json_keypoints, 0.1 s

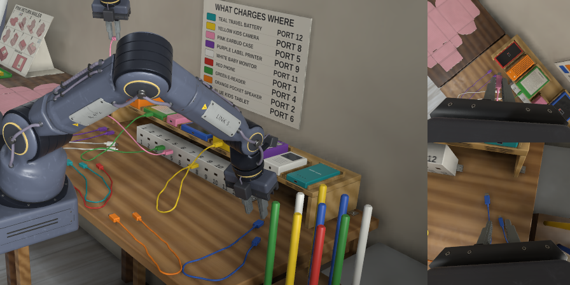R 467 -446 86, 37 9 -93, 25 -97 0, 29. L 580 350 342, 27 26 -93, 70 -71 0, 12. Base. Camera -403 -1260 696, 62 70 -35, 76 -65 5
{"right": {"points": [423.4, -456.9, 197.4, 461.3, -422.6, 86.2, 473.3, -469.7, 86.3]}, "left": {"points": [547.6, 318.5, 453.5, 591.4, 338.4, 342.4, 568.7, 361.6, 342.3]}, "base": [0.0, 0.0, 0.000]}

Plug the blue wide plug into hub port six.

{"right": {"points": [450.1, -426.3, 216.9, 487.6, -391.4, 105.7, 500.1, -438.4, 105.8]}, "left": {"points": [548.0, 318.9, 453.3, 587.4, 343.2, 342.2, 573.4, 357.4, 342.1]}}
